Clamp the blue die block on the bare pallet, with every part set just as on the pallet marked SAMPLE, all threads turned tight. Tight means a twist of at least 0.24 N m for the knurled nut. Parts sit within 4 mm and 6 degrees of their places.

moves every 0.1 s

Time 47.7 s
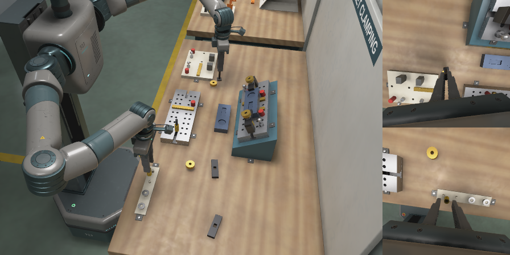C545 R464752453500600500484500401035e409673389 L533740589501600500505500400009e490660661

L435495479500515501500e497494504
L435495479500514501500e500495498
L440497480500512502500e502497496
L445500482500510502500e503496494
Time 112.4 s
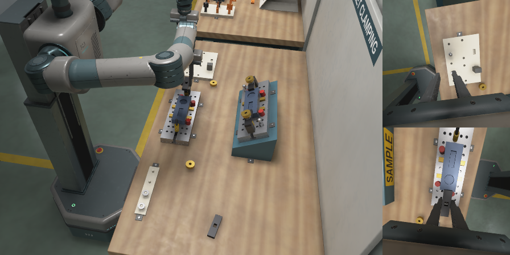C545 R497739560500600500401500516026e482658477 L493734632500600500599500484038e448663703

hold
R499500499
R499502499500501499500 L499499499
R499504499
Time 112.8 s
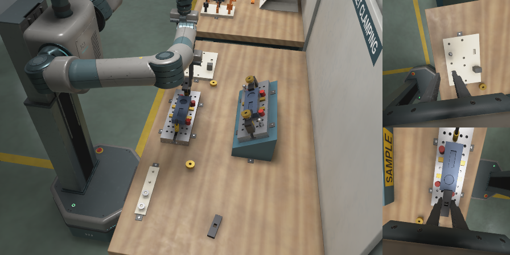C545 R497740560500600500401500517026e482658477 L493734631500600500599500484038e448663703

R498505499
R499505499
R499504499
R499503499
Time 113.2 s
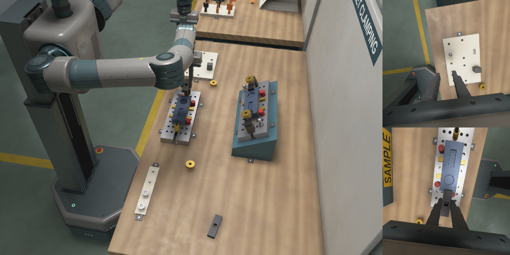C545 R497742559500600500401500517026e482659477 L493734631500600500599500484038e448663703

hold
hold
hold
hold
R498507500 L501504495500500500497
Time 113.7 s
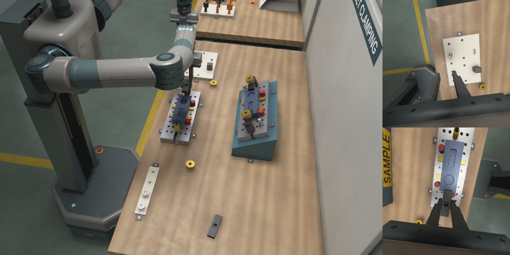C545 R497743559500600500401500517026e482660477 L493734631500600500599500484038e448663703

R498514500 L503510490
R499519499 L506517484
R500517499e502510504 L508522480
R499511499e501505503 L509525479
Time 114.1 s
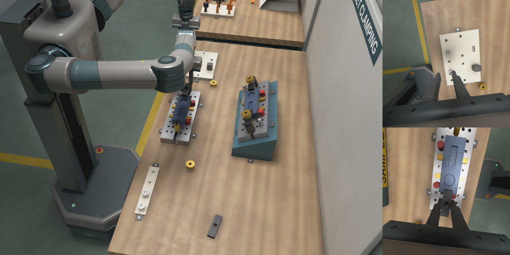C545 R497749559500600500401500517026e483663477 L495740627500600500599500484035e452663700

R498505499500500500510 L508526480
L506524484
L503520489
L501513494
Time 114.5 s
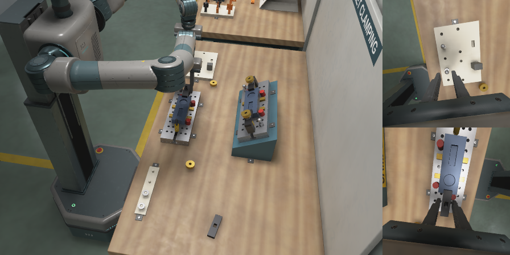C545 R497749559500600500401500517036e483663478 L498748622500600500599500484035e459664696

R499498500
R499491500
R499481499
R498472497
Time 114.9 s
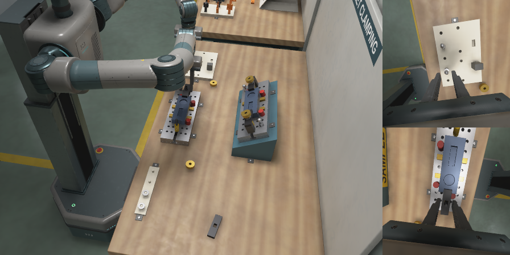C545 R497746560500600500401500517036e483662478 L498749622500600500599500484035e460665696

R497467492
R494471483
R491479471500500500506
R487488457 L499499499
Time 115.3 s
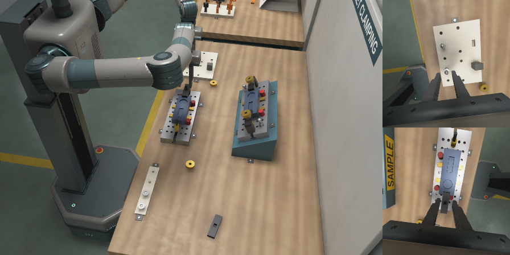C545 R495738554501600500401501517042e481656473 L498749622500600500599500484035e460665696

R484495446
R482499438
R481500434e478499440
R481501433e474499438
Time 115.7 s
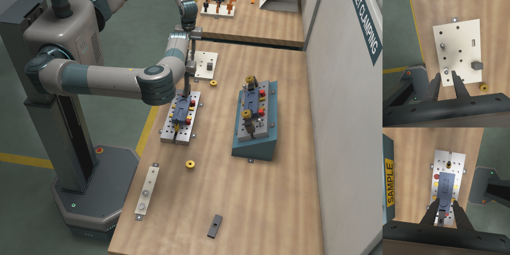C545 R490737534501600500401501517042e476655454 L498749622500600500599500484035e460665696

R480501433e470499439
R480501433e467502440
R480502433e463504440
R480502432e459505441
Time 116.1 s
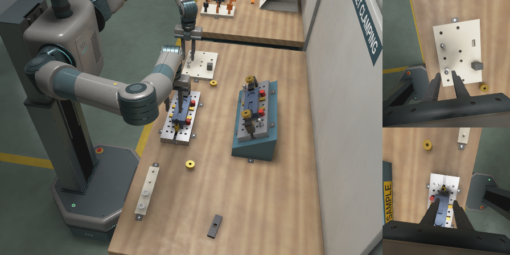C545 R484738512501600500401501517042e465655433 L498749622500600500599500484035e459665696

R481502432e455506442
R480504432e452508445
R480506433e450510449
R480508434e446512450
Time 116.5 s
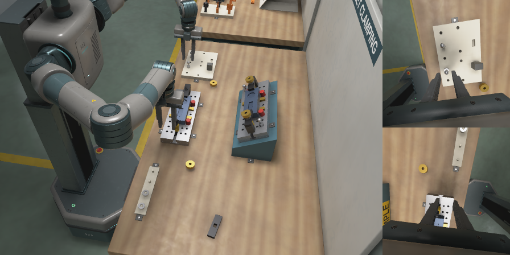C545 R479740490501600500401501517042e450657414 L498749622500600500599500484035e459665696

R481509434e443513453
R481510434e441514457
R481511434e439514461
R481511434e438515465 Le502497498
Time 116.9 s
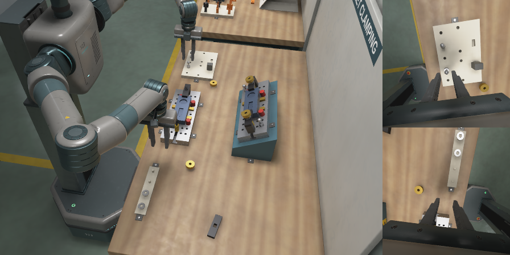C545 R473743468501600500401500517042e430661399 L498749621500600500599500484035e459665696

R481511434e437515469
R481510434e438515474
R480511434e438514478
R480511434
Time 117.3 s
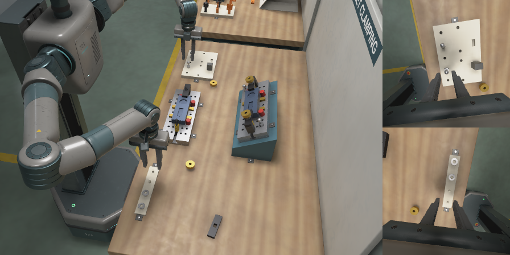C545 R467747447500600500401500517042e409666389 L498749621500600500599500484035e460665696

R481510435
R482510438
R484510443
R486512451
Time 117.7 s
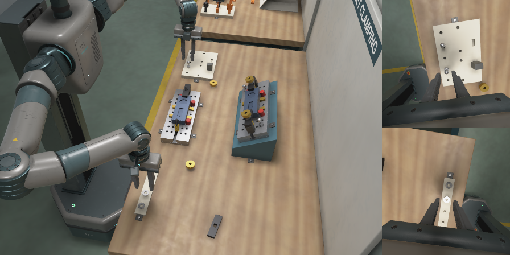C545 R462751427500600501401500517042e390671385 L498749621500600500599500484035e460665696

R488514460
R491517471
R494517481
R497513490
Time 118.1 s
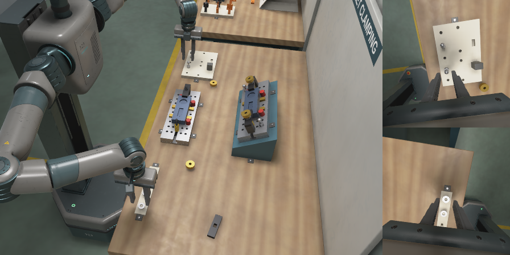C545 R459756417500600500401500517042e382674384 L498749621500600500599500484035e460665696

hold
hold
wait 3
R499499501
R500499502 L500500502
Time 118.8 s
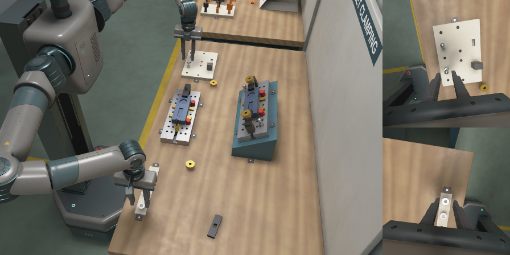C545 R459757416500600500401500517042e382675384 L498749621500600500599500484035e460665696

hold
hold
L499499501
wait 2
L499508501
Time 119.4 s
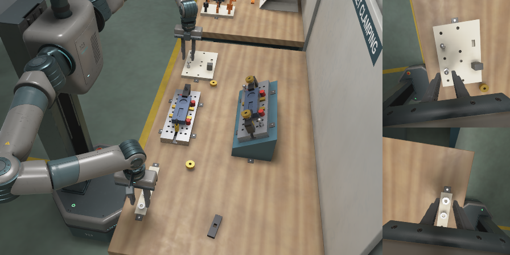C545 R459757417500600500401500517042e382675384 L498749622500600500599500484035e459665696

L500516501
L500525501
R499499501 L500528500
L499526501
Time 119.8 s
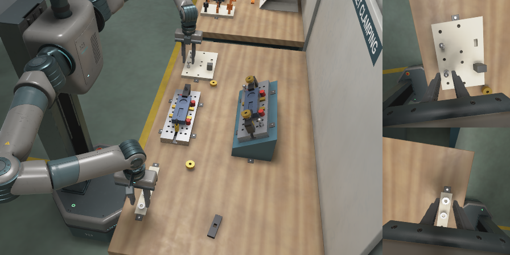C545 R459757417500600500401500517042e382675384 L498755622500600500599500484035e461667695

L499521500
L499513501
hold
hold
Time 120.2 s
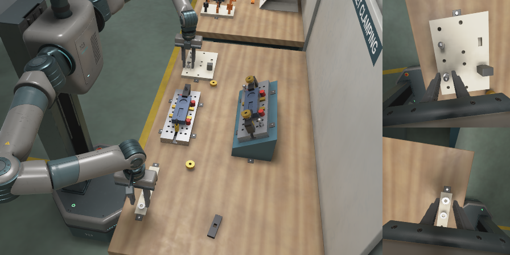C545 R459757417500600500401500517042e382675384 L498761622500600500599500484035e462670695

hold
L499499500500501499466
hold
hold
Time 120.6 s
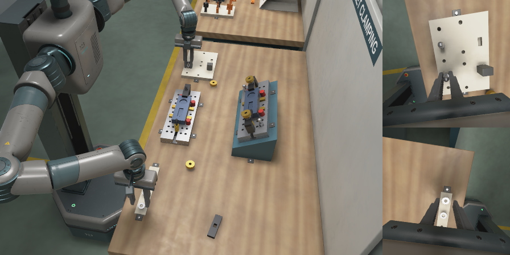C545 R459757417500600500401500517042e382675384 L498761622500600500599500483017e461670695

hold
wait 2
L499498500
L499490500
L499482499
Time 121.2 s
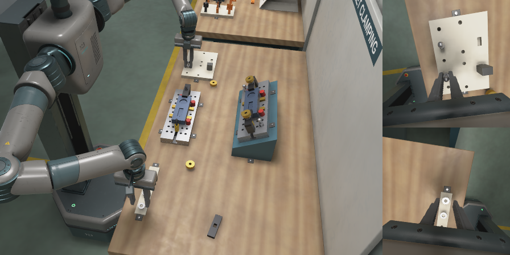C545 R459757417500600500401500517042e382675384 L498760622501600500599499483017e461670695

L499474492
L499472483e511484490
L499473471500504501500
L498475461500508501500
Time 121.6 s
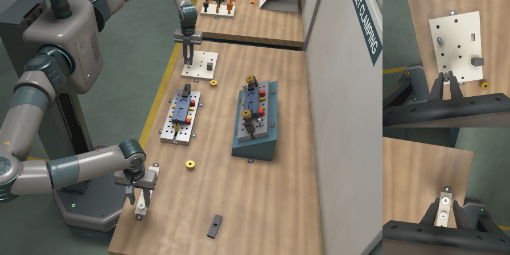C545 R459757417500600500401500517042e382675384 L498751616500600500598500481017e464665693

L498477450500515500500
L497477442500520500500
L497477437500523500500e543480449
L497477435499525500500e541479444
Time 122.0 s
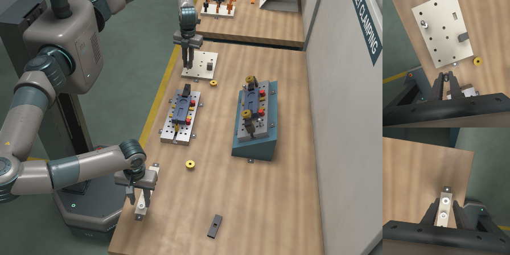C545 R459757417500600500401500517042e382675384 L498744597500600501592500460017e476660680

L497477435499525500500e537479444
L497477435499525500500e534481442
L497480435499525500500e532486438
L497483434499525500500e529487438
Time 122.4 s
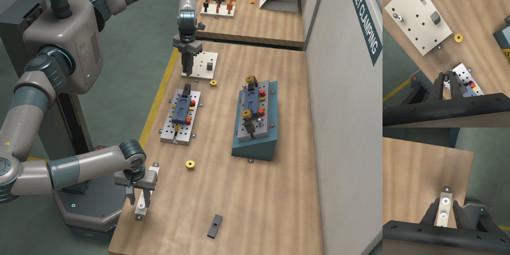C545 R459757417500600500401500517042e382674384 L498737576500600500577500436017e488653661

L497489433499525500500
L497493432499525500500
L497497432500525500500
L497498432500525500500
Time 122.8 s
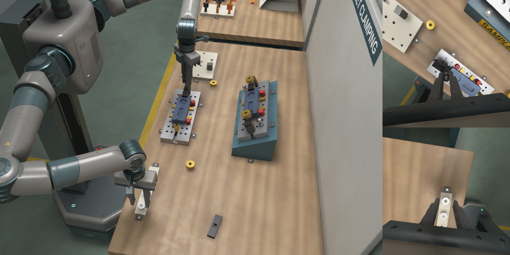C545 R459757417500600500401500517042e382674384 L497735553500600501555501417017e497651639

L497499432499525500500e514502431
L497499432499525499500
L497499433499525499500
L497499433499525499500
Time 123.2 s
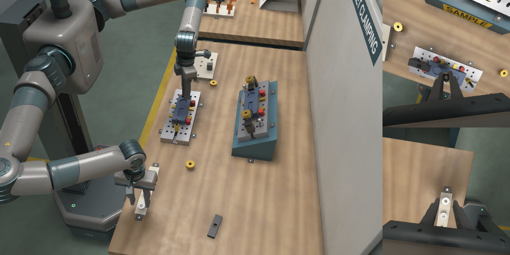C545 R459757417500600500401500517042e382674384 L497735530500600501530501405017e501652616

L498499435499525500500
L498499439499525500500
L498500450499525500500
L498503462499524499500
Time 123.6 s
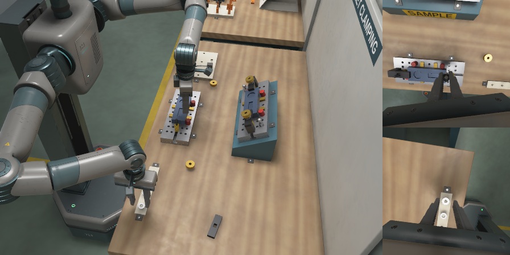C545 R459758416500600500401500517042e382674384 L497735511499600501502501400017e501655596

L498514473499521499500e497511471
L499526479499516499500e498517475
L499535484499510499500
L499538487
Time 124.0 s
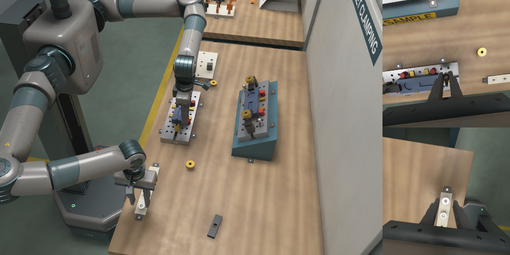C545 R459757417500600500401500517042e382674384 L497744503500600500484500401017e501659588

L499535492
L499529495500500500500
L499518499
hold
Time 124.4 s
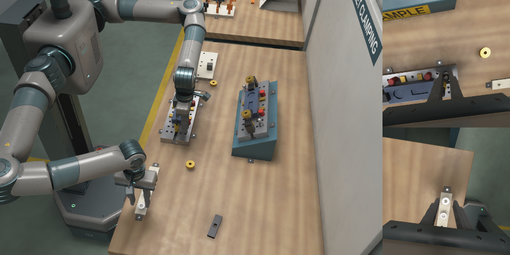C545 R459757417500600500401500517042e382674384 L497753501500600500483500401017e501666585

L499502501
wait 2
L500500501
L500502502
L501504502
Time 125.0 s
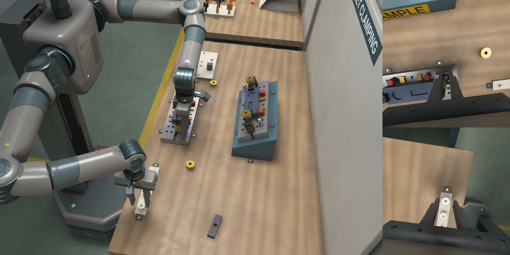C545 R459757417500600500401500517042e382674384 L497754501500600500483500401017e501667584

L501505502
L500505501
L500505501
L499505501
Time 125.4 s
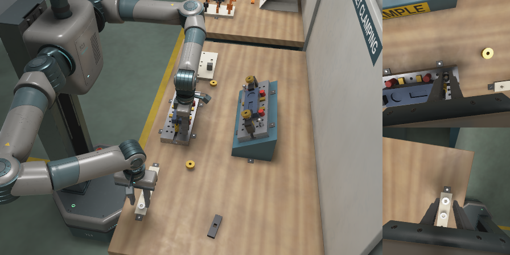C545 R459757417500600500401500517042e382674384 L497756502500600500483500401017e501668585

L499505501
L499505501
L499505501
L499504501
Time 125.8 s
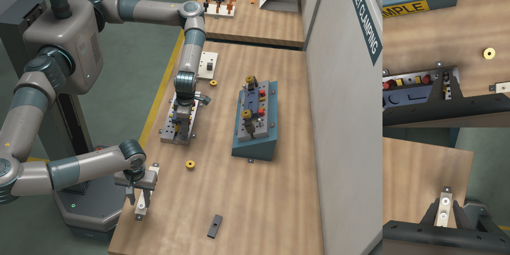C545 R459757417500600500401500517042e382674384 L497758502500600500483500401017e501670584

hold
hold
hold
R500503501 L499500501500500500510
R500508501500499500500
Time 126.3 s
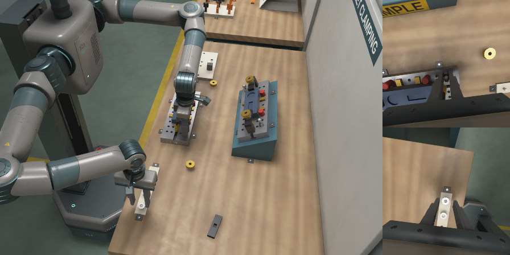C545 R459758417500600500401500517042e382675384 L497758502500600500483500401025e501670584

R500511501
R500511501 L499498501
R500507501 L499490501
R500503501500500500460 L499480502
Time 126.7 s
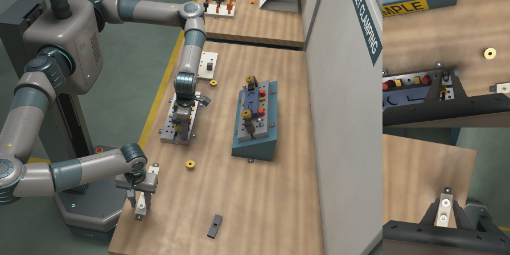C545 R460761417500600500401500516042e383675384 L497758502500600500483500401027e501670584

R499500501500500500460 L499469502
R499499501500500500472 L499462501
L500458502
R499497501 L500459505
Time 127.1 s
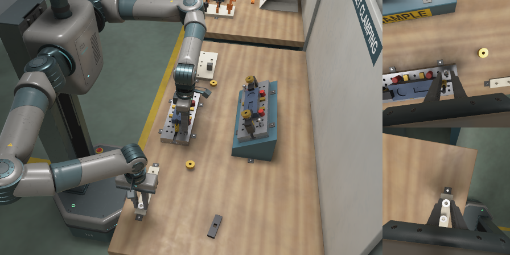C545 R460762417500600500401500516024e383675384 L497747502500600500483500401027e501663585

R499490501 L503465514
R500481504 L506474527500499500519
R502475512 L510484544500495500500
R505473522e513490501 L514492558500489500500e506492554
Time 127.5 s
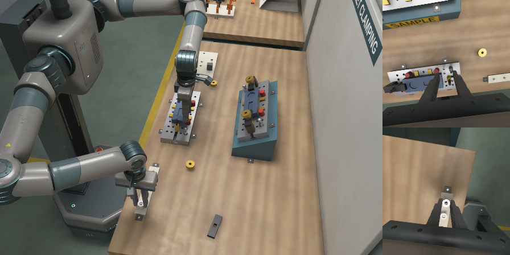C545 R460758417500600500401500516024e383675384 L499738508501600500485500401046e501658593

R508477534 L516498567500480501500e505494562
R511482543 L517500570500473501500e502495565
R513485552 L517501570500468501500e499498566
R515487560 L517502571500466500500e495498566
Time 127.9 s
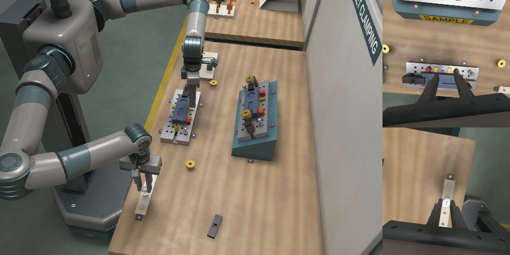C545 R463752427500600500401500516024e392671385 L503737527500600499506499400046e502656615

R516486565 L517502571500465500500e492499564
R516486568 L517502571500465500500e489500563
R517486569 L516502571500466500500e486501562
R517486569 L516503571501466500500e483502562
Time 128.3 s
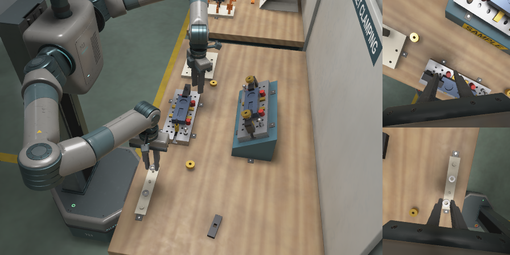C545 R469747451500600499401500516024e411666390 L510738553500600499549499413046e499655637

R517486569 L517504571501466501500e480503561
R516486568 L517505571501466501500
R516487568 L517505571500466500500
R517487568 L516506571500466500500
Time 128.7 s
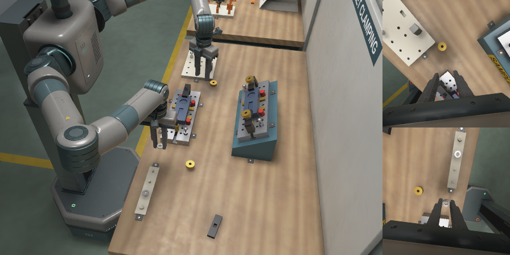C545 R474743473500600500401500516024e433661401 L516740576500600500578500438046e491656657

R517487569e561486547 L517506571500465500500e472508551
R517487569e558486551 L517506570501466500500e472507546
R517489568e554487554 L517506568501471500500e473507542
R517491568e551491556 L515506564501478500500e474508537
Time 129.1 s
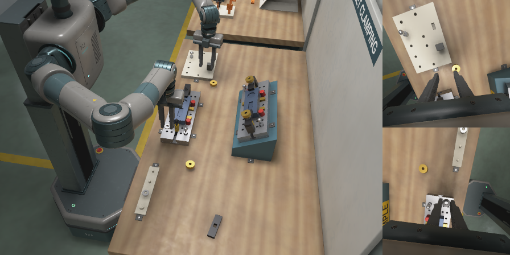C545 R480739496500600499401500516024e452656417 L521742599500600499596500471046e481659673

R517493568e548493558 L513509556500486500500e477509529
R517494569e544495560 L510511546
R517495568e540497562 L507515533
R517495568e536498563 L504517521
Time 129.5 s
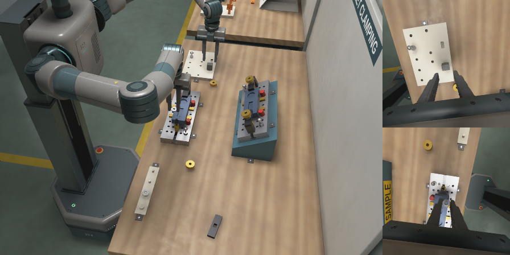C545 R486737518499600499401500516024e467654437 L525746616500600499599500483046e474662683

R517495568e532499564 L502513511
R517496567e528500564
R516496565
R515496562
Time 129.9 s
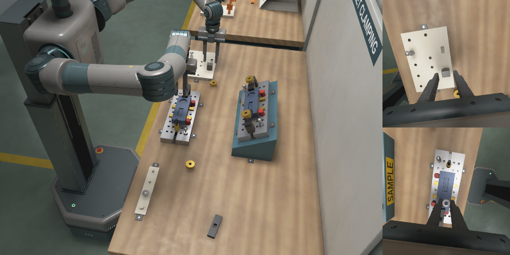C545 R491736541499600499401499516024e477653459 L526750619500600499599500483046e473663684

R513499555
R511503546
R507510532
R505514521
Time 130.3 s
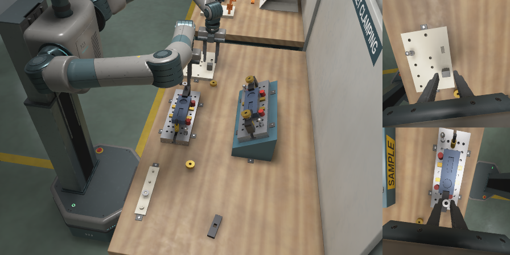C545 R495737557499600500401499516024e481655475 L526750619500600499599500483046e473663684

R502512510
hold
hold
hold
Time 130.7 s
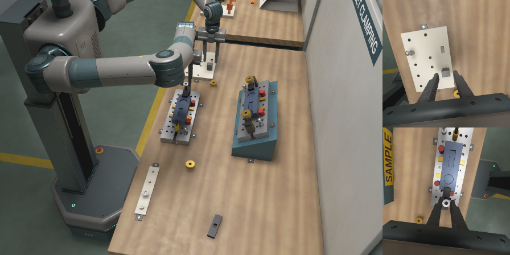C545 R496740560500600500401500516024e482657477 L526750619500600499599500483046e473663684

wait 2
L499499499
R499499498 L499499498
hold
R498499498
hold
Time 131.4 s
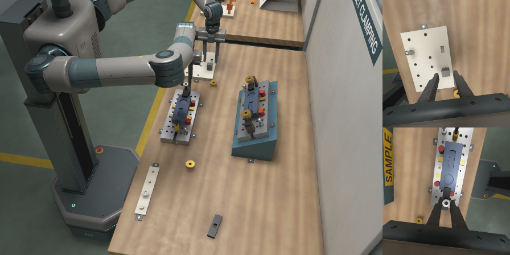C545 R496740560500600500401500516024e482657477 L526750618500600499599500483046e473663683

hold
hold
R500501499
R501504499500501499500
R501506499
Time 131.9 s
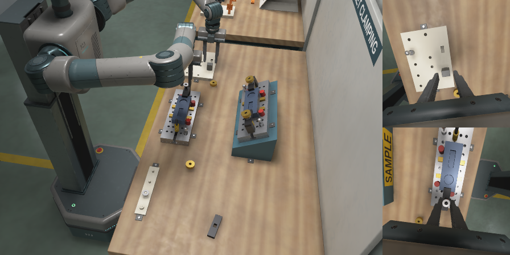C545 R496741560500600500401500517024e482657477 L526750618500600499599500483046e473663683

R500506499
R499505499
R499504499
hold
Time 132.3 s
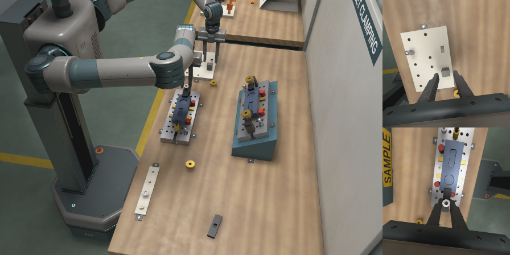C545 R497743560501600500401501517024e482659477 L526750618500600499599500483046e473663683

hold
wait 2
R498503499 L498504499501499500500
R498507499 L497510500
R499510499 L497515500
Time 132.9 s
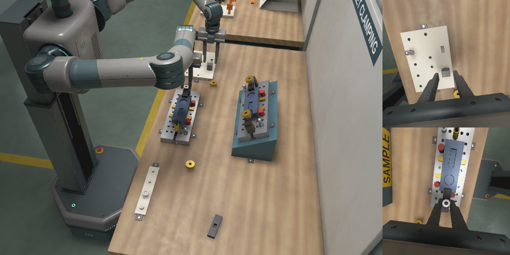C545 R497744559501600500401501517024e482659477 L526751618500600500599500484046e474664683

R499510499 L498517500
L499516500
R499503499500500500510 L499514500
hold
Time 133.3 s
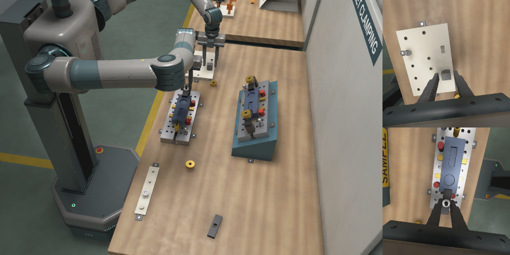C545 R497747559501600500401501517032e483661477 L526757619500600500599500484046e474666683

hold
L499500499
hold
L499499499500499499460
L499499499500499499460
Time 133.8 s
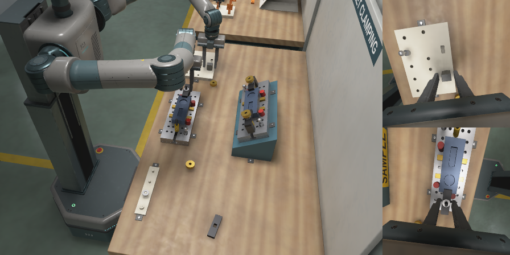C545 R497747559500600500401500517034e483661477 L525758619500600500599500484046e475667683

L499499499500500500460
L498498499501500500490
R499494500 L498498499501500500490
R499486500 L499498499500500500490
